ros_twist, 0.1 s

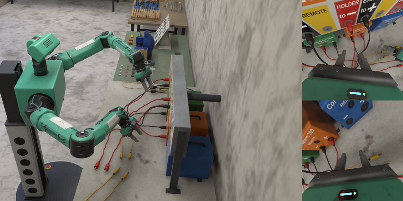R 601 -220 129, 59 1 -81, -46 -82 -34, 43. L 676 38 301, 41 -30 -86, -60 -80 0, 42. Base. Camera 484 -1482 1287, 11 81 -58, 99 -9 7

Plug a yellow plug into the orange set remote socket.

right_twist: {linear: {x: 0.000, y: 0.004, z: 0.001}, angular: {x: 0.00, y: 0.00, z: 0.00}}
right_gripper: {position: 0.043}
left_twist: {linear: {x: 0.000, y: 0.004, z: 0.000}, angular: {x: 0.00, y: 0.00, z: 0.00}}
left_gripper: {position: 0.042}
cmd_vel: {linear: {x: -0.003, y: 0.261}, angular: {z: -0.58}}
